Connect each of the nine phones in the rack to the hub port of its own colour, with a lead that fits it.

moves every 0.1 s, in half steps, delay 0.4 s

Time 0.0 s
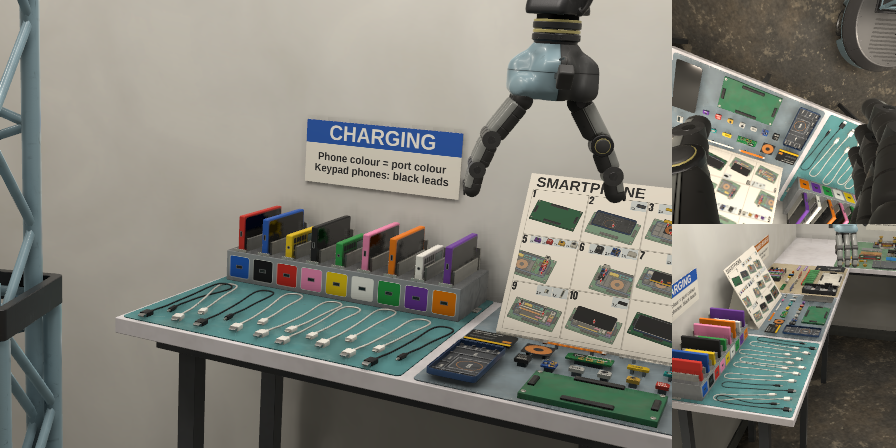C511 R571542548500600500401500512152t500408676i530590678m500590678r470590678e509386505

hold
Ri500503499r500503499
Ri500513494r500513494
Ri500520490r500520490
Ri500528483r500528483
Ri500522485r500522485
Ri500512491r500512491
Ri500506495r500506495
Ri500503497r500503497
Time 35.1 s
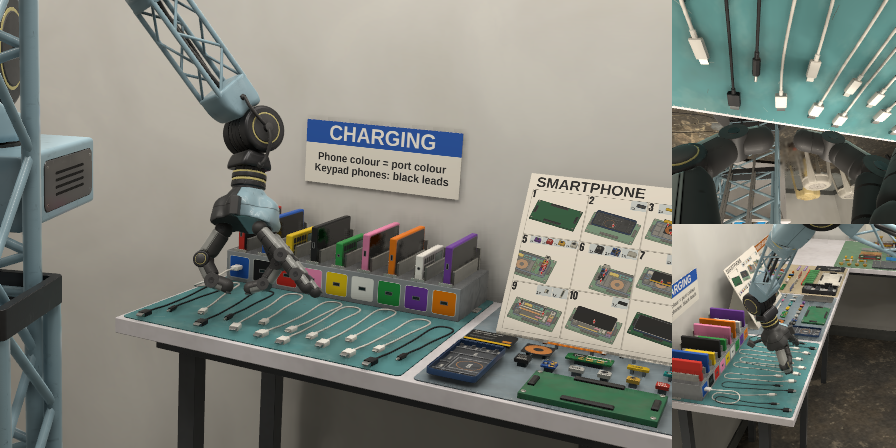C511 R468608628497592462595491470019t500478658i530625657m500520660r470625657e398459628

hold
R498506500500500502500
R496514503
R496524503501500504500
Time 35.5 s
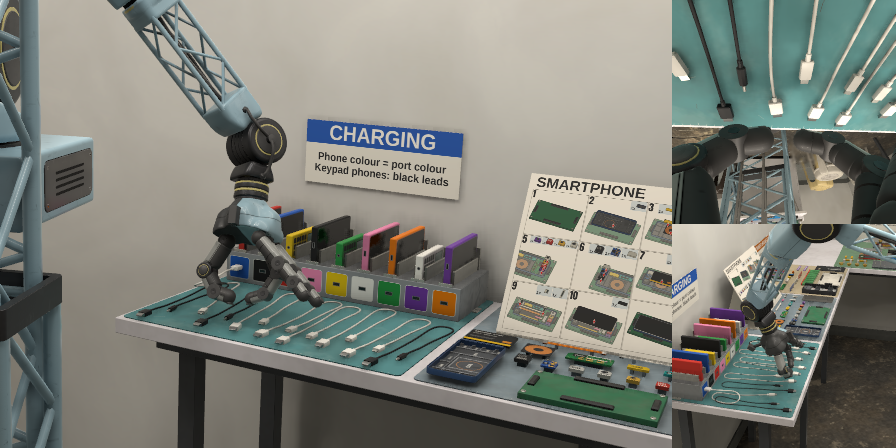C511 R468610628497591460594489467019t500478658i530625657m500520660r470625657e398461629

R494532501e510522508
R498534500502502502500e506524509
R500532500
R500524500
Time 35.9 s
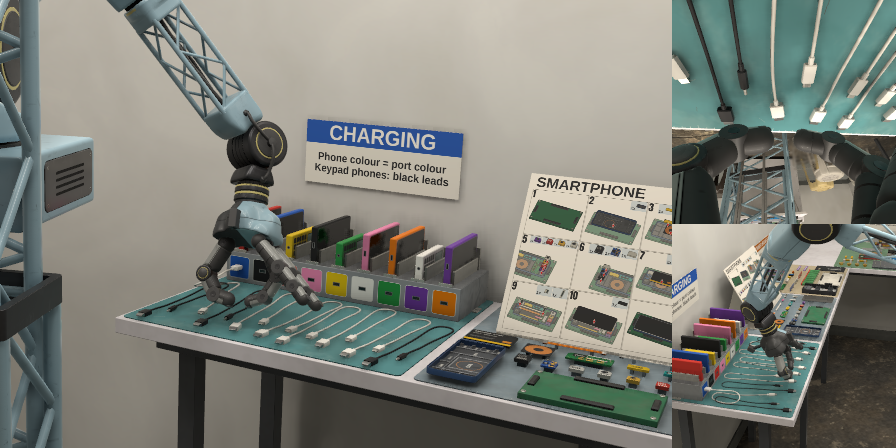C511 R467613628495591460594490467019t500478658i530625657m500520660r470625657e400463630

R500518500
hold
Ri500502498
hold
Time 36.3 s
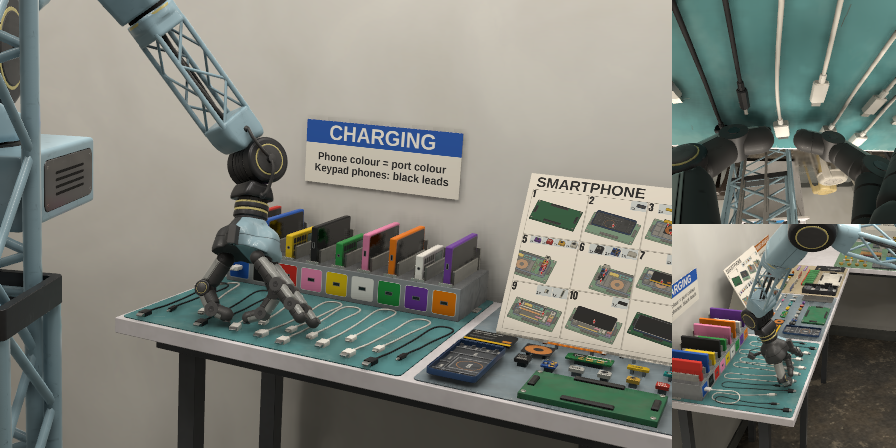C511 R467620628494592460594491466019t500478658i530625657m500520660r470625657e401468631

hold
R500504500t500502501i500499501m500497500
Rt500504501m500495500
Rm500495500
Rt500504500m500495500
Rt500503500m500495500
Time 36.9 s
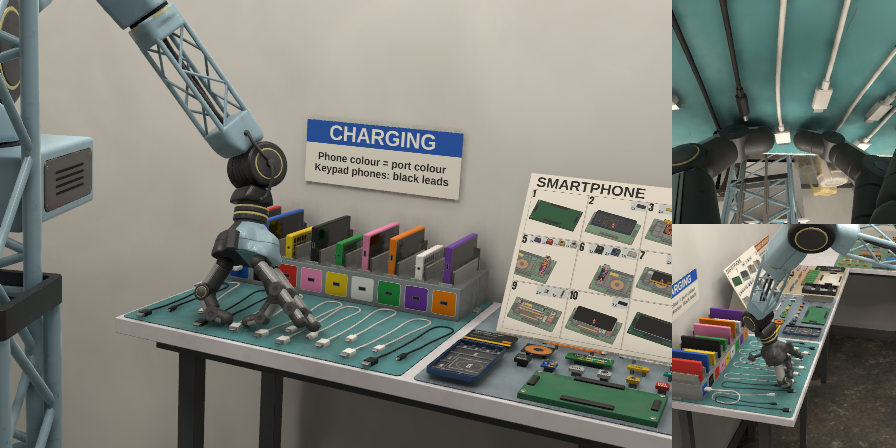C511 R467621628494592461594491466018t500479657i530626656m500519660r470625657e401468632

Rt500499500i500499501m500497499
Rt500502498i500496504m500493496r500497503
Rt500505497i500492507m500490493r500493506
Ri500491508m500489493r500492506
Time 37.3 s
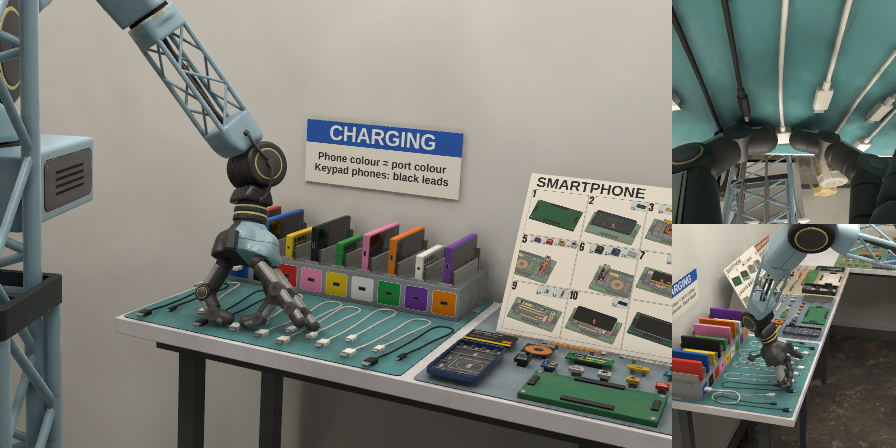C511 R467621629494592461594491466010t500482657i530626656m500515660r470625657e401468632

R500504498t500507497m500489494r500492506
Ri500491508r500492506
Ri500490508r500492505
Ri500490508r500492505
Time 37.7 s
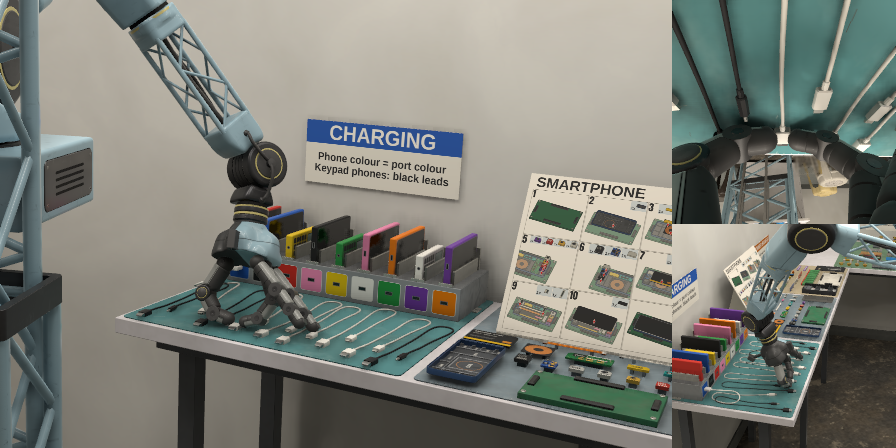C511 R467621629495592461594491466009t500481657i530624658m500514659r470620661e401469632

Rr500492505
Rr500492505
Ri500491507r500492505
Ri500491507r500492504
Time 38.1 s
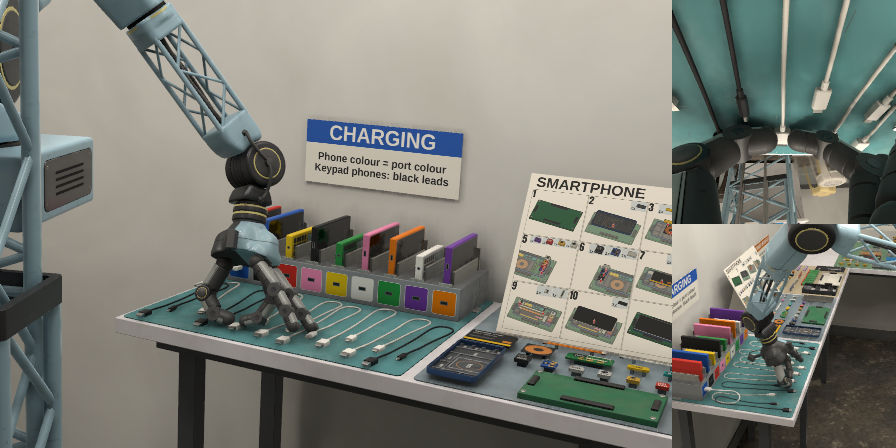C511 R467621629496592461594490467009t500481657i530621660m500514659r470610668e400469632

Ri500491507
R500502498499502504500i500490507
R500500498497502505500r500497501
R500494498495502505500
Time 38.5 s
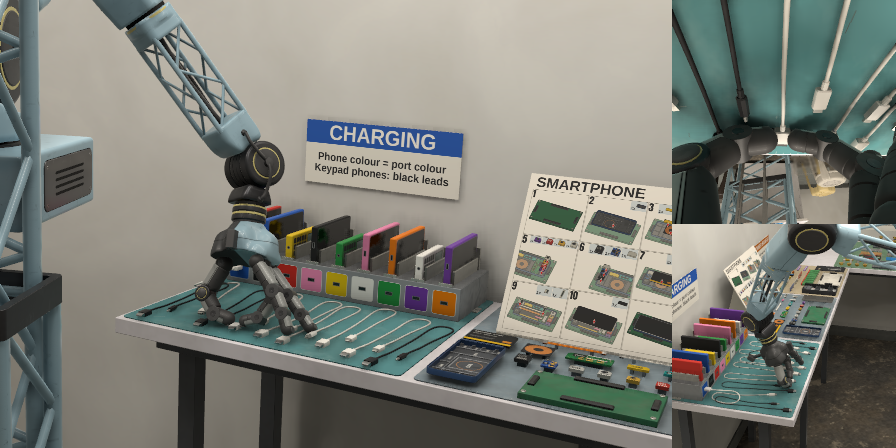C511 R467621629496592461594490467009t500482657i530618663m500514660r470601674e400469632

R500486498495502505500i500492505
R500480498495502505500i500492505
R500478500493502504500i500492505m500488494
R500478500492500502500t500505498i500492505m500492497
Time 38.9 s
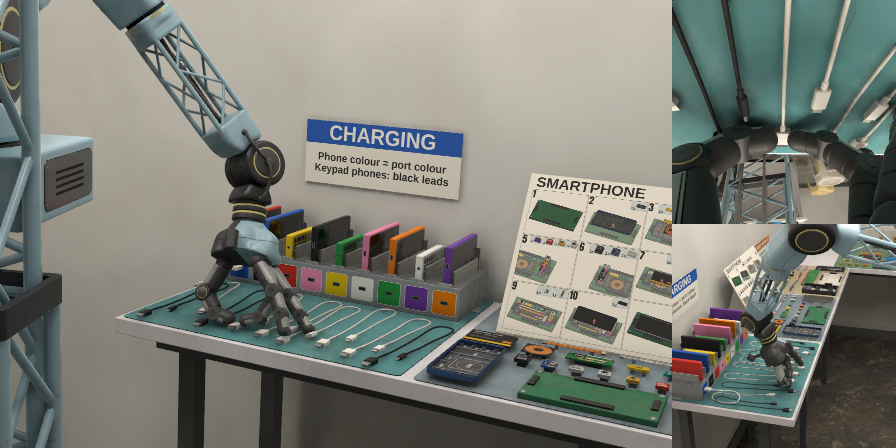C511 R467620629496591459594489467009t500482657i530615665m500513660r470596676e400469632

R500482500494500501500t500503499m500495498
R500488500496500501500i500497501r500501500
R500494500r500502499
R500498500498500500500r500502499
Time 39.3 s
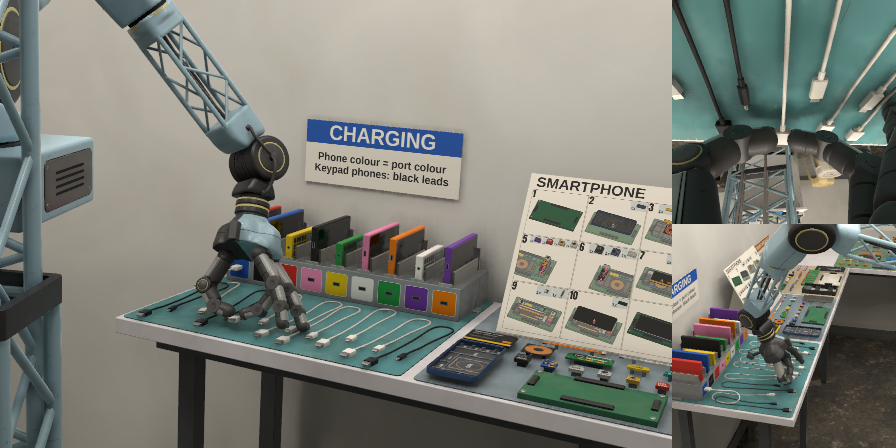C511 R467616628494589455594490467009t500481658i530605672m500513660r470595676e399468632

Ri500498501
R500500500
hold
hold
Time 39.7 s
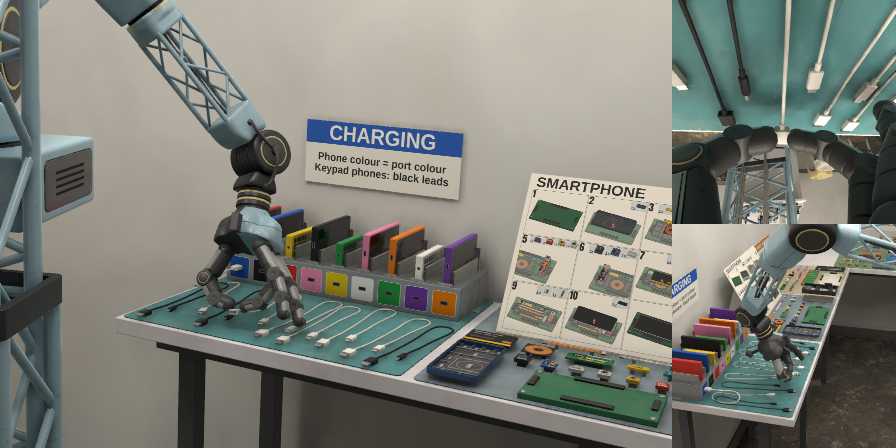C511 R467614628493588453594490467009t500481658i530600674m500513660r470596676e399468632

R501486504t500506497i500502499m500491495r500503498
R502472508500498502500t500509495m500486492r500503499
R501468516506486507500t500510494i500499500m500485491r500501500
R505472522511470514500t500511494i500497501m500484491r500498501
R506476527514454519500t500512494m500483490r500496502
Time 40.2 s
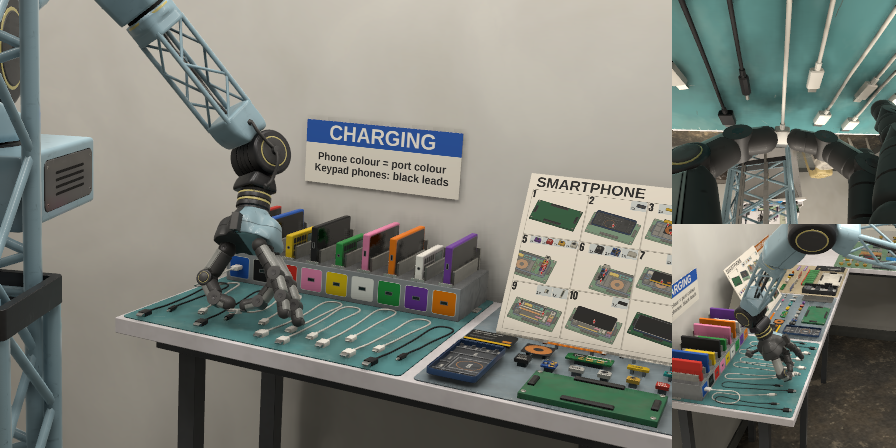C511 R467614628493588453594490467009t500481658i530598675m500513660r470597675e399468631

R506480529517444523500t500514492i500498501m500480488
R505484532519438525500t500516490i500498501m500477485r500498501
R507488531521436524500t500517489m500474483
R507492531523434522500t500519487m500471480e543454472
